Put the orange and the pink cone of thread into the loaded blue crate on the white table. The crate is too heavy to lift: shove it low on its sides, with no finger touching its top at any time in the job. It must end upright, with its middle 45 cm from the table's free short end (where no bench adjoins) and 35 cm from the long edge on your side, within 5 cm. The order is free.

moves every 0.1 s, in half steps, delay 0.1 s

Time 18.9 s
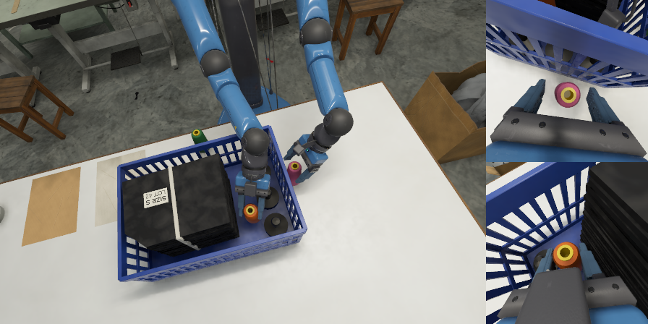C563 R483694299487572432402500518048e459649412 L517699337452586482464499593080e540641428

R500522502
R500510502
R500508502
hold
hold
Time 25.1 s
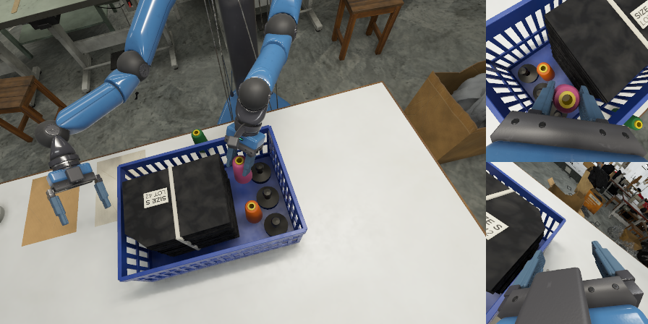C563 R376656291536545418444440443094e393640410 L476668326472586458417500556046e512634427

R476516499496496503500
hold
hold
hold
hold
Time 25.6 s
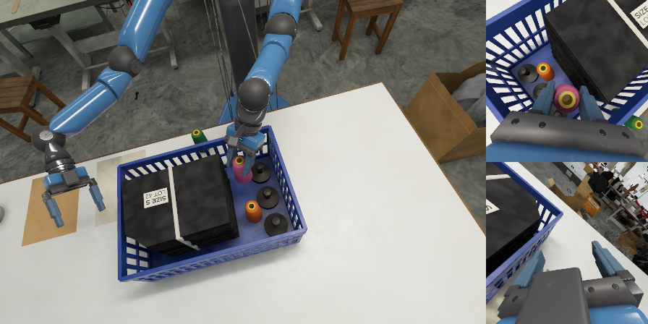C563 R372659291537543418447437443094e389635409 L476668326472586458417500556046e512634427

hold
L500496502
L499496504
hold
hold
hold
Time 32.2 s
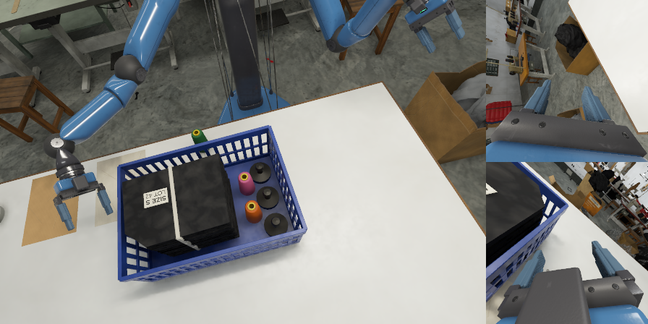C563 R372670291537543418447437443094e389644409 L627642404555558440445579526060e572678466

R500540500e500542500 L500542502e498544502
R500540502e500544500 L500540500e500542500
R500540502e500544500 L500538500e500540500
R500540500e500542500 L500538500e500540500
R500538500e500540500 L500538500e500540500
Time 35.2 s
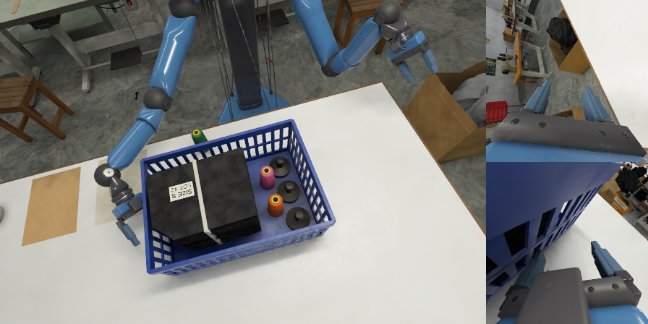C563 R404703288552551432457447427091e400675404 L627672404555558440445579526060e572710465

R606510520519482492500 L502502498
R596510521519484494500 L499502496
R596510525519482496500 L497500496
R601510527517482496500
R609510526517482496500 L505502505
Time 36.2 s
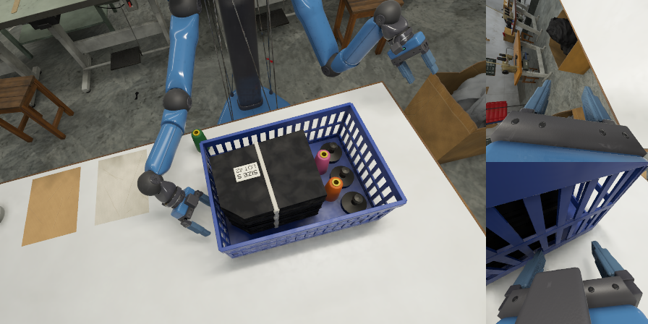C563 R453707300567567469484472405092e420673398 L627672404555558440445579526060e572710465

R588506534514488502500
R573506530512490502500 L502500500
R560502522508494499500
R539502513504498499500
hold
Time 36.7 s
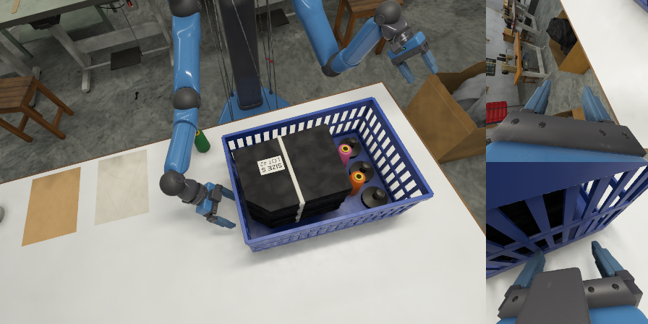C563 R469708306568571482495481402093e429672397 L627672404555558440445579526060e572710465

hold
hold
R492488503 L502502500
R471474504
R449456507
R432442511
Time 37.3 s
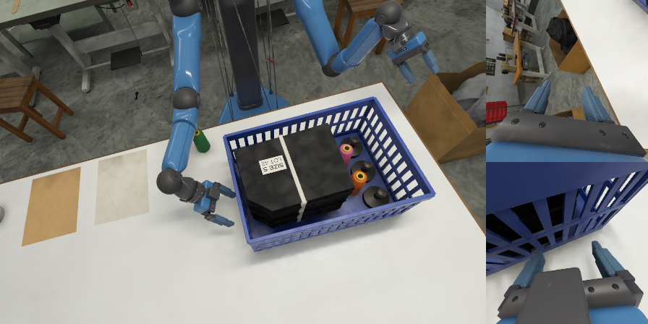C563 R466704307568571483495481402094e428672397 L628673404555558440445579526060e572710465

R430432513
R442432515
R460444513
R477458509 L503500504
R491478505
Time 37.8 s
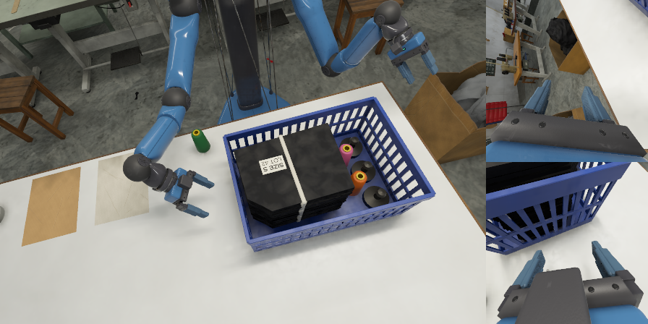C563 R450688311568571482494481402094e419671397 L627672404555558440445579526060e572710465

R496492501
hold
hold
hold
hold
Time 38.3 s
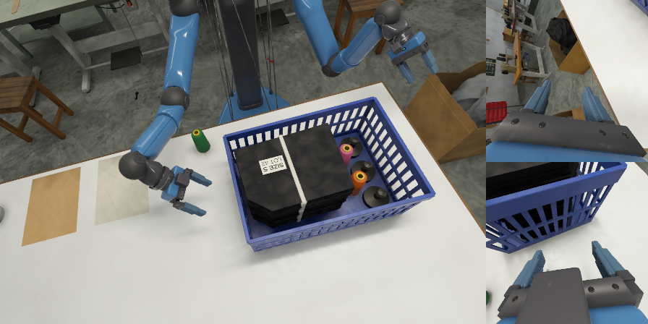C563 R449686311568571482494481402094e419670397 L627672404555558440445579526060e572710465

hold
hold
hold
hold
hold
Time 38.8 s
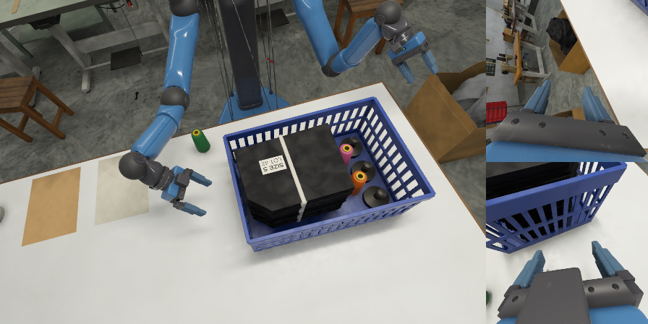C563 R449686311568571482494481402094e419670397 L627672404555558440445579526060e572710465

done
